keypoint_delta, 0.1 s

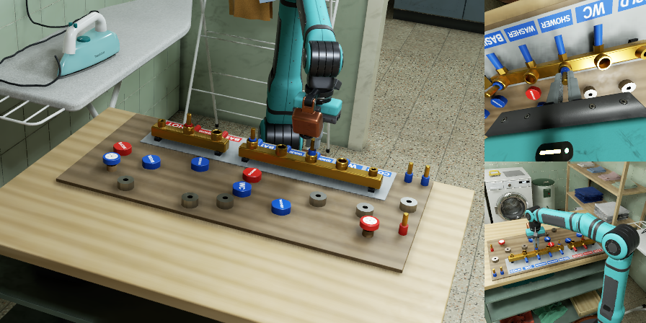R 230 896 1747, 0 100 0, 93 0 -36, 10. Base. Camera 1004, 3 48 88, 100 -6 0

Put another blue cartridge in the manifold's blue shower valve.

R500508500509501496490501504 B500500500
